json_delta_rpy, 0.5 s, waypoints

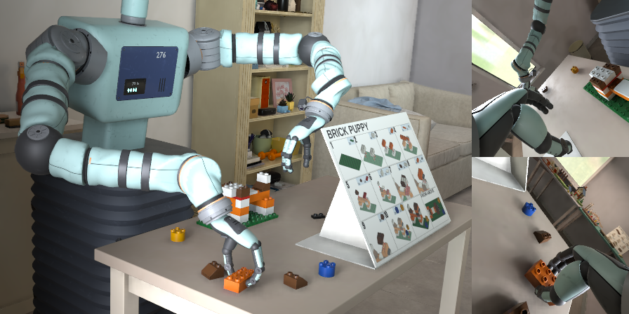R 594 -210 17, 0 -1 -100, 98 20 0, 26, tips 14 21 104, 17 59 105, 3 59 105. L 499 98 160, 0 0 -100, 4 100 0, 58, tips 13 -4 104, 18 -75 105, 4 -75 105. Base. Camera 1219 -1027 467, -61 76 -22, 77 63 5

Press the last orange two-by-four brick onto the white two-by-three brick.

{"right": {"position": {"x": -1.1, "y": 1.8, "z": 14.2}, "rotation": {"roll": -0.1, "pitch": -0.2, "yaw": 0.0}, "grip": 0.13, "thumb": {"thumb_x": 2.9, "thumb_y": 33.6, "thumb_z": -13.9}, "index": {"index_x": -0.7, "index_y": -22.0, "index_z": -7.0}, "middle": {"middle_x": 0.7, "middle_y": -17.0, "middle_z": -6.0}}, "left": {"position": {"x": -0.1, "y": 0.1, "z": 0.1}, "rotation": {"roll": 0.2, "pitch": -0.4, "yaw": 0.0}, "grip": 0.73, "thumb": {"thumb_x": 0.1, "thumb_y": 1.1, "thumb_z": 0.0}, "index": {"index_x": 0.0, "index_y": -0.8, "index_z": -0.1}, "middle": {"middle_x": 0.0, "middle_y": -0.8, "middle_z": 0.0}}, "base": {"forward": 0.2, "left": -0.3, "turn_left": 0.0}}
